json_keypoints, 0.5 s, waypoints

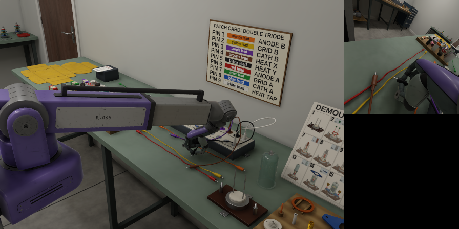R 611 -164 19, -11 -7 -99, -18 98 -5, 0, tips 18 37 104, 19 59 104, 7 33 75, -8 29 68, -17 31 60. Base. Camera -275 -760 708, 70 57 -43, 63 -78 1
{"arm": {"points": [623.8, -155.3, 138.1, 612.7, -173.9, 19.6, 609.1, -154.2, 18.6], "thumb": [17.6, 36.6, 103.6], "index": [18.7, 59.5, 103.9], "middle": [6.9, 32.9, 74.9], "ring": [-8.1, 29.4, 67.6], "little": [-17.4, 30.7, 60.1]}, "base": [0.0, 0.0, 0.000]}

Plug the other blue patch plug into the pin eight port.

{"arm": {"points": [623.6, -155.8, 144.8, 612.4, -174.2, 26.3, 608.8, -154.5, 25.3], "thumb": [17.8, 38.7, 102.4], "index": [19.3, 56.2, 102.3], "middle": [6.9, 33.2, 78.1], "ring": [-8.4, 29.8, 69.7], "little": [-16.5, 30.8, 63.1]}, "base": [-0.1, -0.1, 0.000]}
